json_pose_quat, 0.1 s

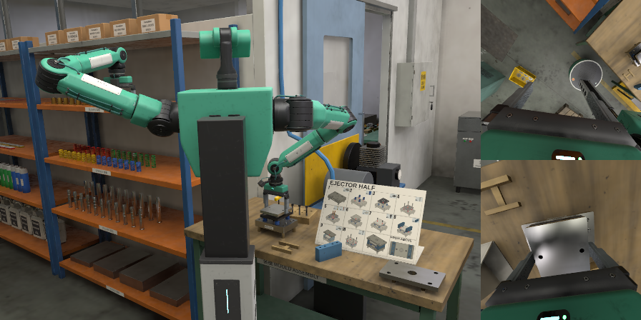R 448 -156 117, 0 0 -100, 57 82 0, 106. L 301 504 642, 0 0 -100, 0 -100 0, 110. Base. Camera -1424 -196 773, 97 11 -22, 10 -99 -4
{"right": {"position": [0.448, -0.156, 0.117], "rotation": [0.000, 0.299, 0.954, 0.001], "gripper": 0.106}, "left": {"position": [0.301, 0.504, 0.642], "rotation": [0.001, 1.000, 0.000, -0.001], "gripper": 0.110}, "base": [0.000, 0.000, 0.000]}

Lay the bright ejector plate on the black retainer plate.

{"right": {"gripper": 0.096}}
